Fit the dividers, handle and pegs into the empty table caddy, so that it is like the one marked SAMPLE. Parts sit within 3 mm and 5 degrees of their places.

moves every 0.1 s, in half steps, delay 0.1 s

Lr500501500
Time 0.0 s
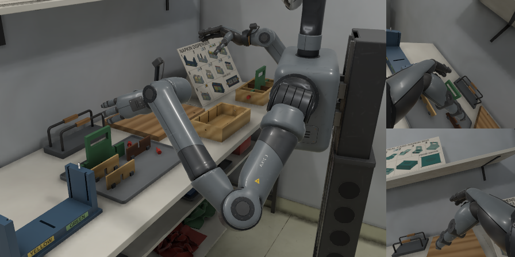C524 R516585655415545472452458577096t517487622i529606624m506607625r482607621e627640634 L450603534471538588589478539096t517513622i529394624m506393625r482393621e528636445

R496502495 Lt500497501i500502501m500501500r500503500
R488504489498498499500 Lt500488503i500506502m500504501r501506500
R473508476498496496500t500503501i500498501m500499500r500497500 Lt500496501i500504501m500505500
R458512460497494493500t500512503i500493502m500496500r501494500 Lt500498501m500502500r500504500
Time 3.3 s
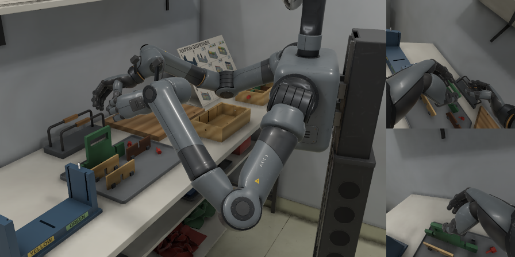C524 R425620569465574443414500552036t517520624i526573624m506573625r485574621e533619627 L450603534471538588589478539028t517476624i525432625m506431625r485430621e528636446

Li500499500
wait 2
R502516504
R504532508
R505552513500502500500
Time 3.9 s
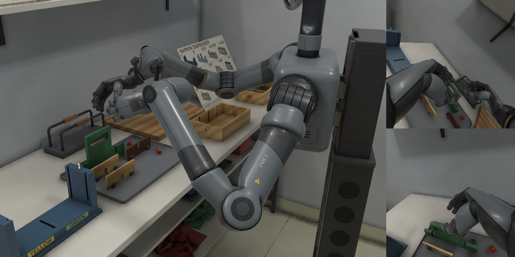C524 R426623569465574443414500552036t517520624i526573624m506573625r485574621e535621628 L450603534471538588589478539028t517476624i526431625m506431625r485430621e528636446

R503564512e522532501
R499568502498502499500e519532491
R494566488e511524485
R491564481e504520484
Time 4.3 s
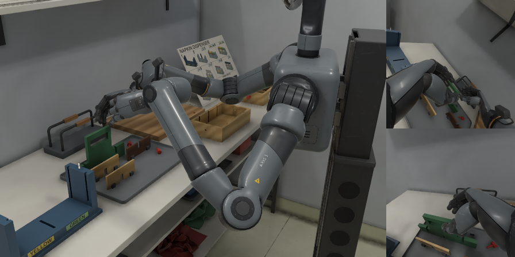C524 R426638570465574443415501553036t517520624i526573624m506573625r485574621e538627627 L450603535471538588589478539028t517476624i526431625m506431625r485430621e528636445

R490564480e504518481
R490560483e502516480
R492554487
R496538492
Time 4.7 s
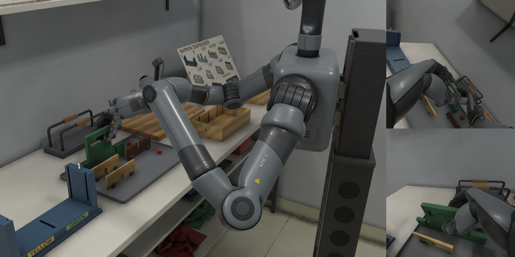C524 R424651566465574443415501553036t517520624i526573624m506573625r485573621e539630623 L450603534471538588589478539028t517476624i526431625m506431625r485430621e528636445

R498518496
R501508498
hold
hold
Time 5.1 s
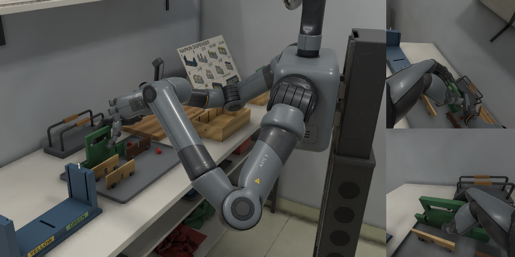C524 R423654566465574443415500553036t517520624i526573624m506573625r485573621e539631622 L450603534471538588589478539028t517476624i526431625m506431625r485430621e528636445

Rt500504500i500498501m500497500r500497500
Rt500506500i500496501m500495500r500495500
Rt500506500i500495500m500494500
Rt500506500i499493500m500494500r500495500
Rt500505500i499493500m500494500r500495500
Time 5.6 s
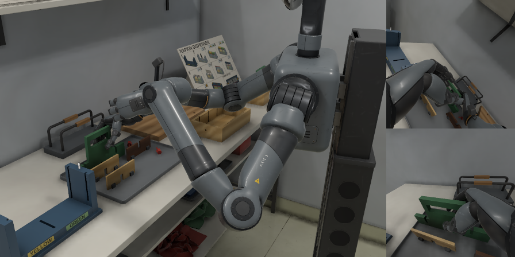C524 R423654566465574443415500553025t517526624i525568625m506567625r486568621e539631622 L450603534471538588589478539028t517476624i526431625m506431625r485430621e528636445

Rt500505500i499494500m500494500r500495500
Rt500505500i499493500m500494500r500495500
Rt500505500i499493500m500494500r500495500
Rt500505500i499493500m500494500r500495500
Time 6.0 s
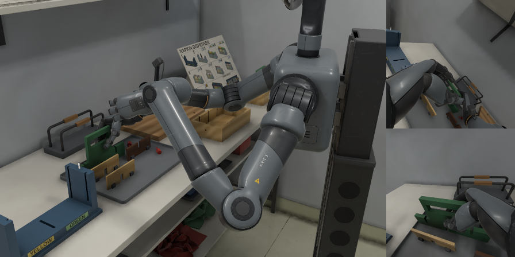C524 R423654566465574443415500553011t517532624i525560625m506560625r486562621e539631622 L450603534471538588589478539028t517476624i526431625m506431625r485430621e528636445

Ri499492499m500494499r500495500
Rt501507498i500495498m500498499r501492500
R500500500t502519493i499491496m500496497r501492500
Rt504529487i499487493m500494496r501493498
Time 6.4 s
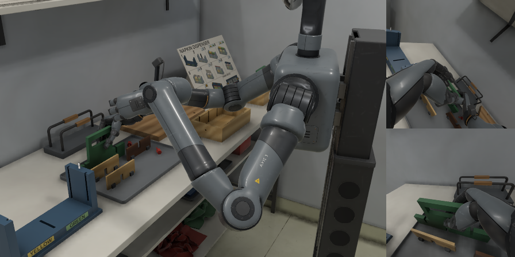C524 R423654566465574443415500553008t517532624i524556625m506557625r487556622e539631622 L450603534471538588589478539028t517476624i526431625m506431625r485430621e528636445

Rt504530487i499485493m500493496
Ri499482493m500492497r500494497
R500498500i498481492r500496498
hold
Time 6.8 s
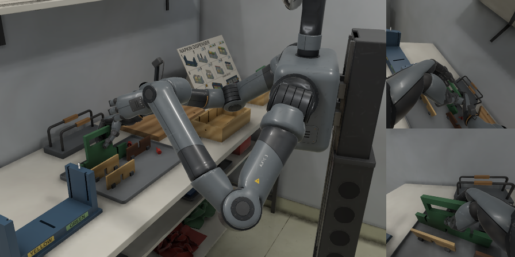C524 R423654566465574443415500553006t517535623i524558625m506557625r487555621e539631622 L450603535471538588589478539028t517476624i526431625m506431625r485430621e528636445

Rt503528488
hold
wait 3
R500492500
R500484500
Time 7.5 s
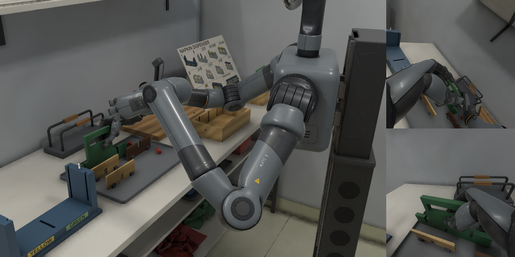C524 R423653566465574443415500553006t517534623i524557625m506556625r487555621e539631622 L450603535471538588589478539028t517476624i526431625m506431625r485430621e528636445

R502470501
R502456501
R503444502
R505440504500498500500e491486506
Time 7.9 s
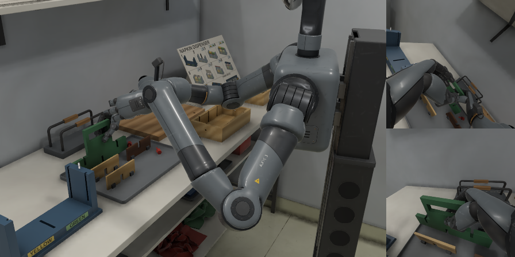C524 R423645566465574443415500553006t517534623i524557625m506556625r487555621e537628624 L450603534471538588589478539028t517476624i526431625m506431625r485430621e528636445

R517444507500492500500
R534454515500486500500
R556464525500480500500
R573474533500472500500
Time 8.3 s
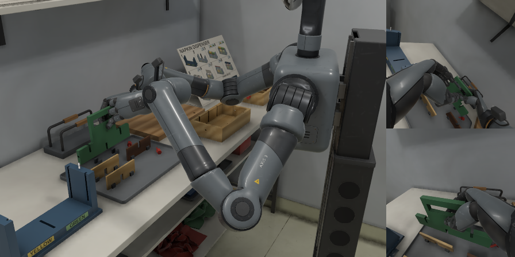C524 R430634569470574440411500545006t517534623i524557625m506556625r487555621e540627630 L450603534471538588589478539028t517476624i526431625m506431625r485430621e528636445

R585480536500466500500e556514555 L503504507497504500500
R591482538501464498500e561514552 L501510516497508500500
R591484538501464498500e561510549 L500518527494514501500
R591484538500464500500t502528488e562506544 L501526540492520501500
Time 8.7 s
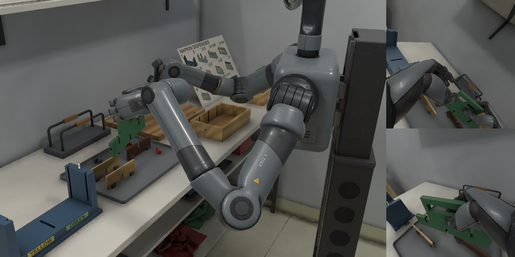C524 R450630576486575435402500521006t517534623i524557625m506556625r487555621e553629641 L450606538476540588592479534028t517476624i526431625m506431625r485430621e527636446

R591486538498464499500e561506539 L500534552490526503500
R591484538500464497500e558504532 L501538557488532503500
R591484538500464497500e556504528 L501540560487532505500
R589484537500464500500e552502523 L500540559488532506500
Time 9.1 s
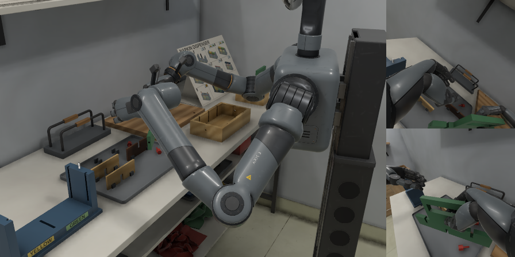C524 R470626584503574433400500495006t517534623i524557625m506556625r487555621e566630649 L451614550494548588598484515028t517476624i526431625m506431625r485430621e522635449

R582486534500466500500 L501540560488532506500
R571488529500470497500 L500538562488532506500
R549492521500480497500 L500540562490532507500
R528496513498488499500 L498540560490532507500
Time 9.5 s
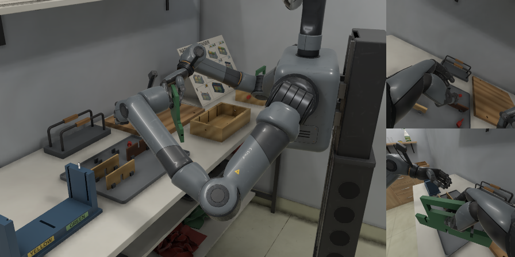C524 R486623589516574435403500475006t517534623i524557625m506557625r487555621e574630652 L452623564513555582599490492028t517476624i526431625m506431625r485430621e516634455

R514498505 L500540562491532509500e474504543
L501540560491530509500e476506547
R502498501501498498500 L502540563490530510500e475502549
R500498500 L502538563492532511500
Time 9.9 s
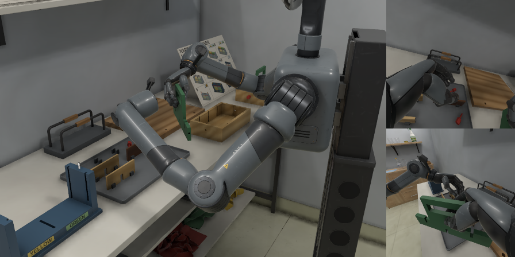C524 R488623590519574436404500472006t517534623i524557625m506557625r487555621e575630653 L452632577528563573595495469028t517476624i526431625m506431625r485430621e510634465

R500500500500500500500 L501540560493530510500
L500540554493526510500
L501534543496522509500
L503530530498516506500
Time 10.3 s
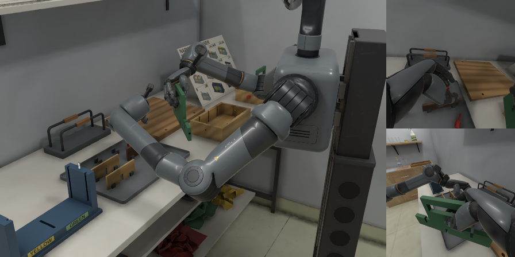C524 R488623590519574436404500472006t517534623i524557625m506557625r487555621e575630653 L453641589537569563586499450028t517476624i526431625m506431625r485430621e505634476

L501522516
L499512504499502502500
hold
hold
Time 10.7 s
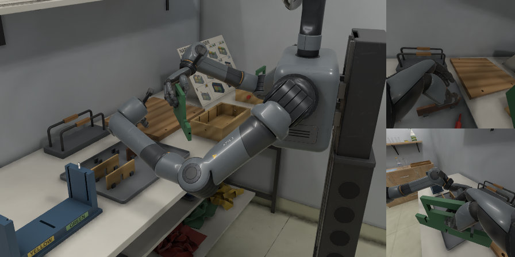C524 R488623590519574436404500472006t517534623i524557625m506557625r487555621e575630653 L453644591539570561584500446028t517476624i526431625m506431625r485430621e505634478

hold
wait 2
L503510500
L504522498
L506536499
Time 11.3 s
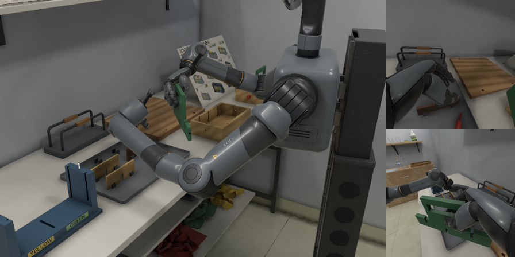C524 R488623590519574436404500472006t517534623i524557625m506557625r487555621e575630653 L454647591539570561584500446028t517476624i526431625m506431625r485430621e506635478

L508548503500498500500
Rm500493497r500495498 L510556507e523524509
L509556509e522524511
L507546510
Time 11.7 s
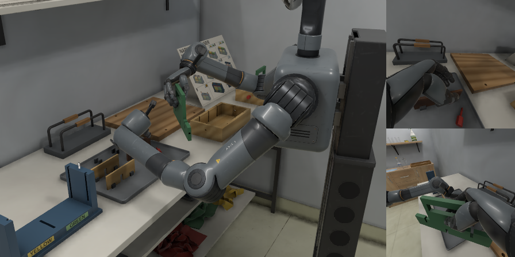C524 R488623590519574436404500472006t517534623i524557625m506557625r487555621e575630652 L455658592538570561585500447028t517476624i526431625m506431625r485430621e510639479

L504534508
L503520502
L501510498
L500502500
